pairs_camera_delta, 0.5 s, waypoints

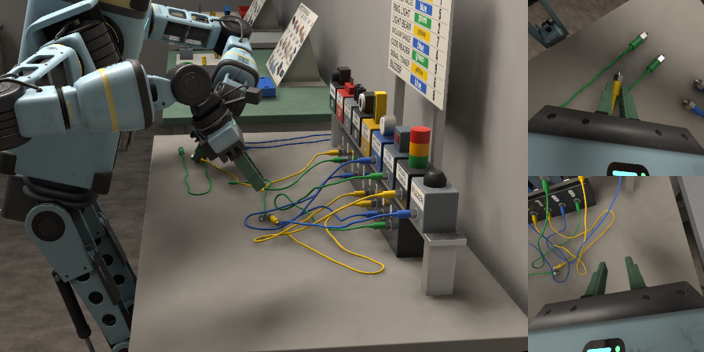R -13 5 1349, 55 77 32, 10 32 -94, 33. L -169 -51 2020, -41 66 63, 67 -24 70, 13. Base. Camera 649, 0 -94 -33

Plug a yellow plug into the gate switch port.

R: position x=+0 y=+1 z=+0 | L: position x=+40 y=-100 z=-53 rotation rx=+0.1 ry=-16.5 rz=-6.0 grip=-13 | base forward=+0 left=+0 turn_left=+0.0
